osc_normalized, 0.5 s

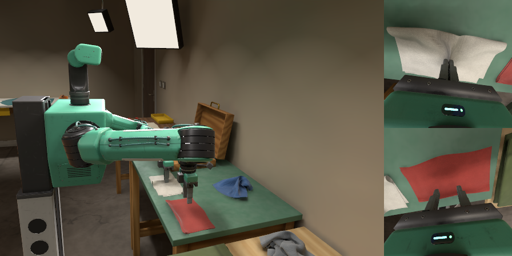R 470 -153 77, 0 0 -100, 3 -100 0, 44. L 443 150 29, 0 0 -100, 6 -100 0, 2. Base. Camera 150 -1209 648, 29 93 -24, 96 -29 3

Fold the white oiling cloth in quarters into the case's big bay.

[0.000, 0.000, 0.000, 0.000, 0.000, 0.000, 0.20, -0.001, -0.004, 0.164, 0.000, 0.000, 0.000, 0.95, 0.000, 0.000, 0.000]
